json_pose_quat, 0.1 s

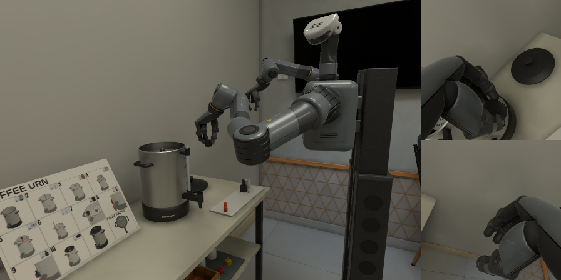R 400 -338 398, 1 -1 -100, 87 -50 1, 30, tips 16 23 124, 26 70 125, 6 70 125, -13 40 66. L 504 93 305, 0 -2 -100, -93 38 -1, 22, tips 17 -25 124, 25 -63 124, 6 -63 125, -13 -42 57. Base. Camera 116 1163 539, 33 -92 -20, -94 -33 -3
{"right": {"position": [0.400, -0.338, 0.398], "rotation": [0.004, 0.865, 0.501, 0.001], "gripper": 0.030, "thumb": [0.016, 0.023, 0.124], "index": [0.026, 0.070, 0.125], "middle": [0.006, 0.070, 0.125], "ring": [-0.013, 0.040, 0.066]}, "left": {"position": [0.504, 0.093, 0.305], "rotation": [0.004, 0.558, -0.830, 0.008], "gripper": 0.022, "thumb": [0.017, -0.025, 0.124], "index": [0.025, -0.063, 0.124], "middle": [0.006, -0.063, 0.125], "ring": [-0.013, -0.042, 0.057]}, "base": [0.000, 0.000, 0.000]}

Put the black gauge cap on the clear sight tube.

{"right": {"position": [0.400, -0.338, 0.397], "gripper": 0.031, "thumb": [0.017, 0.023, 0.123], "middle": [0.006, 0.069, 0.125]}, "left": {"position": [0.520, 0.118, 0.328], "rotation": [0.003, 0.684, -0.730, 0.008], "gripper": 0.007, "thumb": [0.018, -0.033, 0.122], "index": [0.025, -0.059, 0.123], "middle": [0.006, -0.060, 0.123]}}
